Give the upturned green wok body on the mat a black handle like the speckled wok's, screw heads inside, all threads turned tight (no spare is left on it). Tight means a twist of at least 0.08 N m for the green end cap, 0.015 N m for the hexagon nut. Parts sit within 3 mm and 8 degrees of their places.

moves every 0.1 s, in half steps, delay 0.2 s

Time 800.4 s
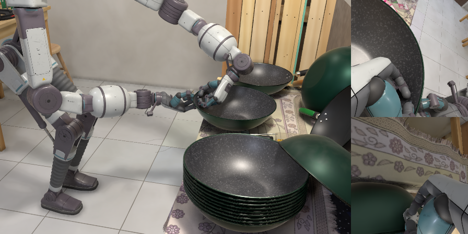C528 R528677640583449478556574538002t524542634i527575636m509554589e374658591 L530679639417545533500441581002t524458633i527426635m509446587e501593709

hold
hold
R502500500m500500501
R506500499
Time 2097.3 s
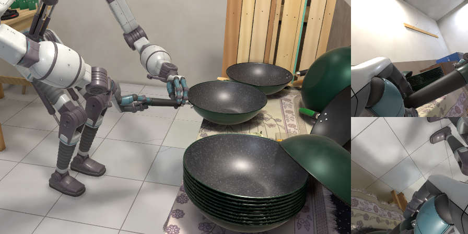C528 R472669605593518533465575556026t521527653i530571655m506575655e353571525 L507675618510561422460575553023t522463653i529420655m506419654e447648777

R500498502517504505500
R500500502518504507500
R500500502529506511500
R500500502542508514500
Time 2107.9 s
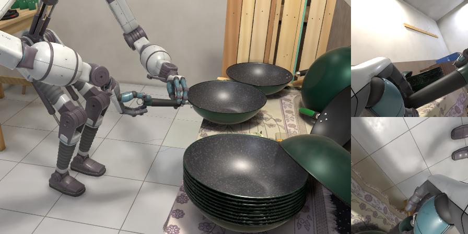C528 R472668605592518534473593525045t522525654i530590655m505591655e349577527 L507675618510561422460575553023t522463653i529420655m507420654e448648777

Rt500502500i500498500m501498500
Rt500506500i500495500m501495500
Ri500495500m500495500
Rt500501500i500495500m500495500
Ri500495500m500495500
Ri500495500m500495500
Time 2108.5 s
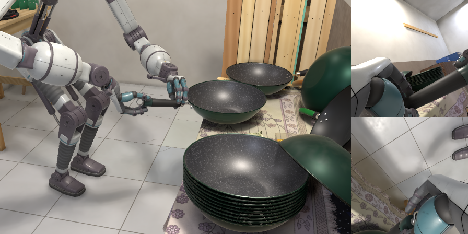C528 R472668604593518534473593525036t522528654i530584655m506585655e348577527 L507675618510561422460575554023t522463653i529420655m507420654e448648777

Ri500495500m500495500
Ri500495500m500495500
Ri500495500m500495500
Ri500495500m500494500
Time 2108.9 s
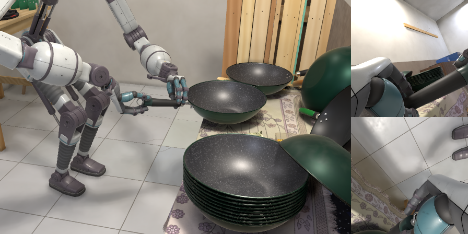C528 R472668604593518534473593525032t522527654i530579655m506580655e348577527 L507675618510561422460575553023t522463653i529420655m507420654e448648777

Ri500494500m500494500
Ri500494500m500500499
Ri500496499m500501499
Rt500509499i500498499m500498499
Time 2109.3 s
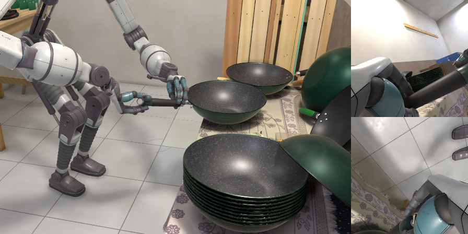C528 R472668604592518534473593525028t522526654i530573655m506575655e348577527 L507675618510561422460575553023t522463653i529420655m507420654e448648777

Rt500512498i500497498m500496499
Rt500509499i500498499
Ri499496498
Rt500509499i499495499m500496499 Lt503479494i501514496m499504499
Rt500510498
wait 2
R500502502507502503500
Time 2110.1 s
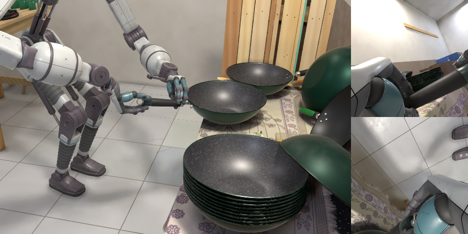C528 R472668604592518534473593525026t521528654i530574655m505576655e348577527 L507675618510561422460575553023t523463653i531420655m506419655e448648777

R500502502516504507500
R500500500520504506500
R500500502520502506500i500495498m501495498
R500500502520502506500
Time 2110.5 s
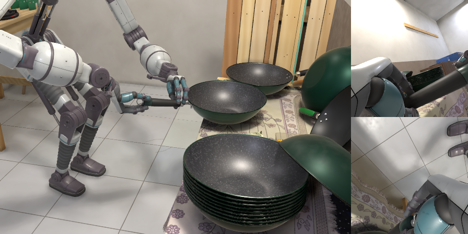C528 R472669604593518533470589534026t521528654i530573655m505575655e350575526 L507675618510561422460575553023t523463653i531420655m506419655e448648777

R500500502520502508500
R500502500518504509500i500496499m500496499
R500500500518504507500
R500500502518502507500t502511498
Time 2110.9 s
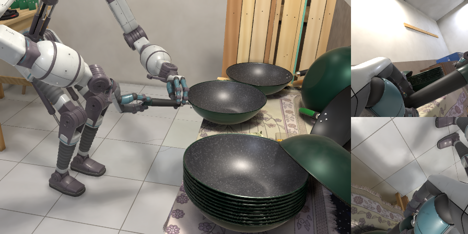C528 R472669605593518533467582547026t521528654i530573655m506575655e355569525 L507675618510561422460575553023t523463653i531420655m506419655e448648777

R500500502518502507500m500495498
R501500504518504507500i500495498 Lt502480494m500505498
R501500504517504505500
R500500502517504505500
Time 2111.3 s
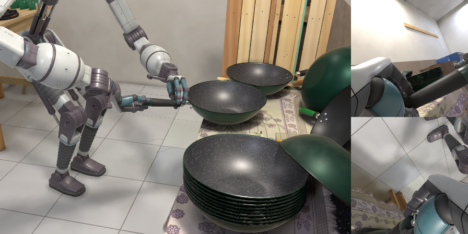C528 R472669605592519533464573558026t521528654i530573655m506575655e352573526 L507675618510561422460575553023t523463653i531420655m506419655e448648777

R500500502520504506500t502512498i499494498m500494498
R500500502531504510500
R500500502544508516500t501511498m500495498
R500500502553510518500t501512498
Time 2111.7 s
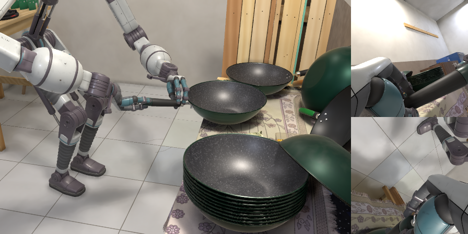C528 R472669605592518533463561570026t521528654i530573654m505575655e347578528 L507675618510561422460575553023t522463653i531420655m505419655e448648777

R501498504559512521500
R502498502564512522500
R502498502566512522500m501494498
R500500502566514522500e502542518
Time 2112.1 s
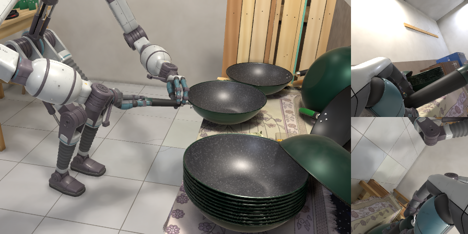C528 R472669605592519534464513592026t521528654i530573654m505575655e344588531 L507675618510561422460575553023t522463653i531420655m505419655e448648777

R500500502564514522500
R502500502564512524500
R502500502566512524500
R500500502566512522500
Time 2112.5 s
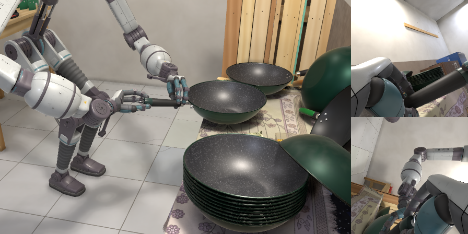C528 R472668605592519533475463590026t521528654i530573654m506575655e344596535 L507675618510561422460574553023t522462653i531420655m505419655e448648777

R501500504566512522500
R501500504564514524500
R501500504564514524500
R500502502566512524500e495538525
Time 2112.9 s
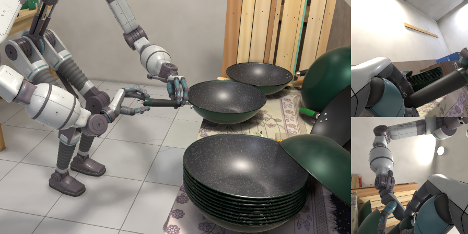C528 R472668605593519533493423563026t521528654i530573654m506575655e343605541 L507675618510562422460574553023t522463653i531420655m505419655e448648777

R502502502566512522500
R503500504564514522500
R501500506564514524500
R501500504566512524500
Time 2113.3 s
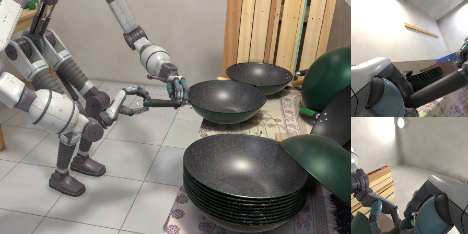C528 R472667605593518533512403519026t521528654i530573654m506575655e341613546 L507675618510562422460574554023t522463653i531420655m505419654e448648777

R501502504566512524500e484524522
R501500504566512524500
R501500504564512524500
R501500504564512524500 Lt502480494i499515495m501506498
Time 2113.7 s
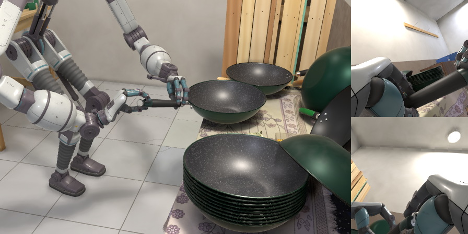C528 R472667605593518533529409470026t521529654i530573654m506576655e337617550 L507675618510562422460574554023t522463653i531420655m505419654e448648777

R501502504566512524500
R501502504566514524500e481510516
R501502504564514524500
R501500504564512524500
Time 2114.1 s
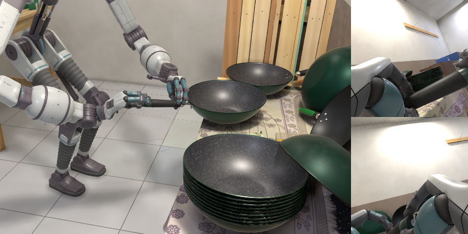C528 R472667605593518533536435434026t522529654i530573654m506576655e332620554 L507675618510562422460574554023t522463653i530421655m506420654e448648777

R501502504566512524500
R501500504566512524500e488500502
R501502504564512524500
R501502504564512524500
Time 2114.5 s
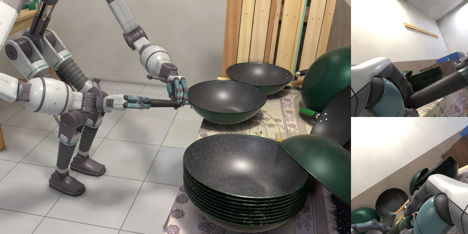C528 R473667604593518533536480409026t522529654i530573654m506575655e328620555 L507675618510562422460574554023t522464653i530421655m506420654e448648777

R501500504566512524500
R501500506555510522500
R501500506531504512500
hold
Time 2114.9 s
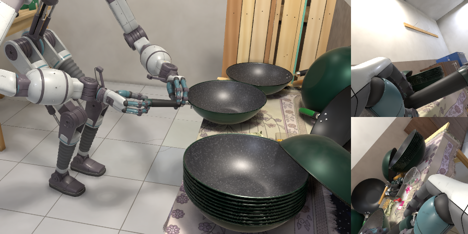C528 R473667604593518533527528408026t522528654i530573654m506575655e326618554 L507675618510562422460574554023t522464653i530421654m506420654e448648777

R500500502500500500500
hold
hold
Rt500510499i500495499
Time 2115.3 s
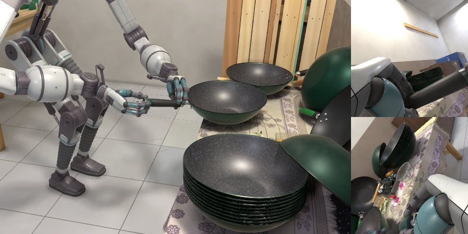C528 R472667604593519533526532409026t522528654i530573655m506575655e326618554 L507675618510562422460574554023t522464653i530421654m506420654e448648777

Rt500504499i500498499m500498499
Rt500500499i500501500m500501500
R503500504t500499500
Ri500501500m500501500
Rt500499500i500501500m500501500
Rt500498500i500502500m500503500
Rt499495500i500508500m500507500
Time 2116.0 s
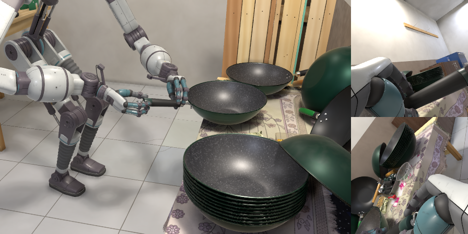C528 R473667604593518533526532409030t523526654i530576655m506577655e327618554 L507675618510562422460574554023t522464653i530421654m506420654e448648777

Rt499494500i499516500m500513500
Rt499496500i499516500
Rt499500500i500508500
Rt500503500
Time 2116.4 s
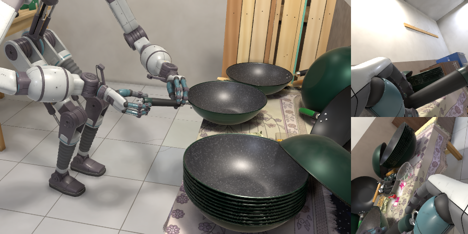C528 R473667605593518533526532409049t522521654i529591655m506589655e327618554 L507675618510561422460575553023t522463653i530421654m506420654e448648777

Ri501498500
Rt500504500
Ri500499500
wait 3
R500498500463492487500e503506505
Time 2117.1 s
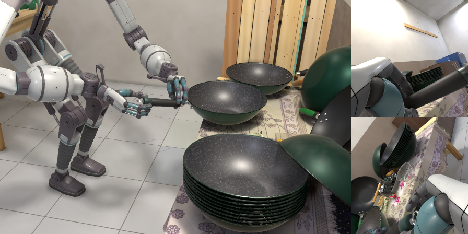C528 R473667605593518533526532409044t522525654i530590655m506590655e327618554 L507675618510561422460575553023t522463653i530421654m506420654e448648777

R500498502427486472500 Lt504479494i499513496
R499498504412482467500
R497500505412482467500e515510503
R499500504412482467500
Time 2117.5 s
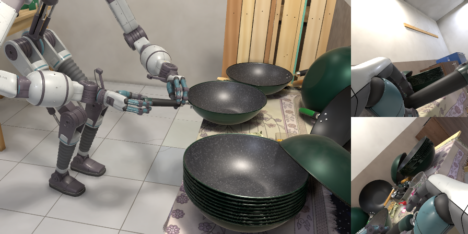C528 R473667605593519533536486408044t522525654i530590655m506590655e327620556 L507675618510561422460575553023t522463653i530420655m506420654e448648777

R499500504411482465500
R499500504411480465500e533494483
R499502504412480467500
R498502502410480467500
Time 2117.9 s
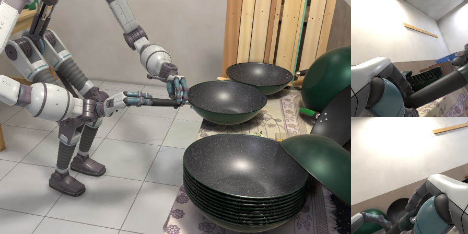C528 R472667606593518533533420450044t522526654i530590655m506590655e333620554 L507675618510561422460575554023t522463653i530420655m506420654e448648777

R498502502410480467500
R500502500412480467500e535468469
R500502500412480467500
R500502500410480467500
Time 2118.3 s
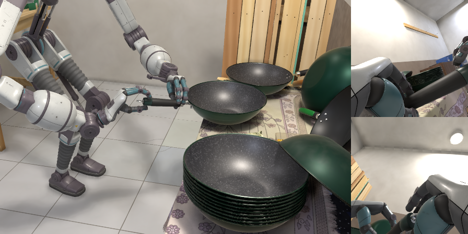C528 R472668606593518533513402516044t522526654i530590655m506590655e339616548 L507675618510561422460575554023t522463653i530420655m506420654e448648777

R498504500410482469500
R498504498410482469500e518444460
R500502498410480469500
R501502496410480469500
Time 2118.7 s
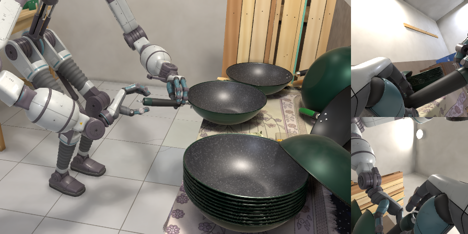C528 R472668606593518532487434574044t522526654i530590655m506590655e343606541 L507675618510561422460575553023t522463653i530420655m506420654e448648777

R500502498410480469500
R500502498410480469500
R499500496410480469500
R499500496413482471500
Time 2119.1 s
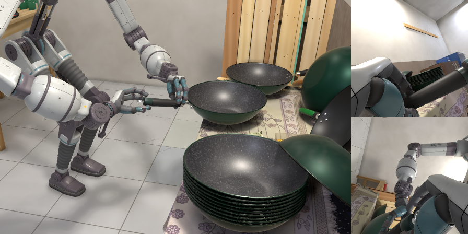C528 R472669606593517533468490594044t522526654i530590655m506590655e344594534 L507675618510561422460575553023t522463653i530420655m506420654e448648777

R499500496417484474500
R501500496434488478500
R502498498456490486500e521456482
R500502498465492491500
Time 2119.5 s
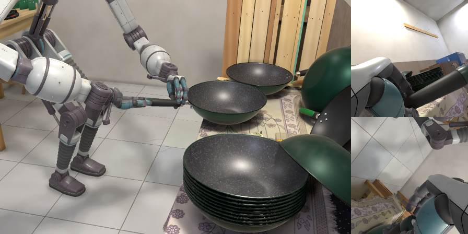C528 R472669605593517533463551578044t522526654i530590655m506590655e345582529 L507675618510561422460575553023t522463653i530420655m506420654e448648777

R500500498467494490500
R500502498469494490500
R500502498472494491500e528466488
R500500498476496493500e527470491
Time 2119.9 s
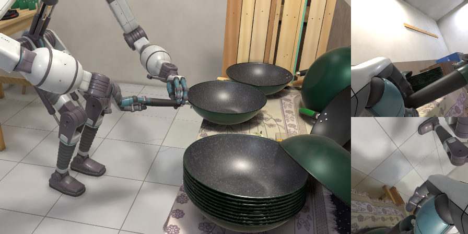C528 R472669605593517533465571561044t522526654i530590655m506590655e350575526 L507675618510561422460575553023t522463653i530420655m506420654e448648777

R502500498478498494500e519480494
R502500498481496496500
R500500498483496495500
R500502498482496493500
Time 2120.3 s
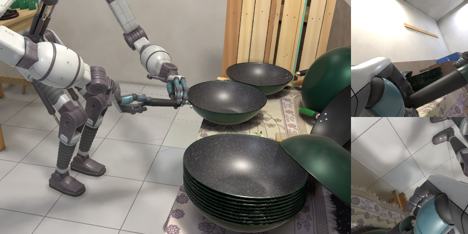C528 R472668605592518534467583546044t522526654i530590655m506590655e354570525 L507675618510561422460575553023t522463653i530420655m506420654e448648777

R500502498480498494500
R502500498480498494500
R502498498482498493500
R502498500482496493500
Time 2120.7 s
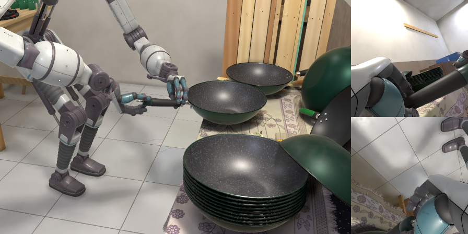C528 R472669605592518534470589535044t522525654i530590655m506590655e350574526 L507675618510561422460575554023t522463653i530420655m506420654e448648777

R500500500485498495500
hold
R500500498
hold
